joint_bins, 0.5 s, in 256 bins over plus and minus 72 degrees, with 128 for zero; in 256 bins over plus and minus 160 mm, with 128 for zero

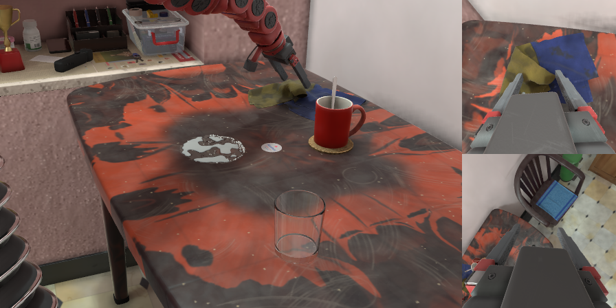R joints 41 33 -31 12 -2 -37 38, 748 -92 1240, 49 6 -87, -21 -96 -19, 80. L joints 31 14 20 5 34 -12 -6, 381 768 779, 25 56 -79, 91 -41 0, 70. Torso joints 752. Camera 791 -563 1275, -36 81 -46, 91 41 1

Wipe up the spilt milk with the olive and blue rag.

128 128 128 128 128 128 128 255 145 133 117 121 121 135 113 222 128
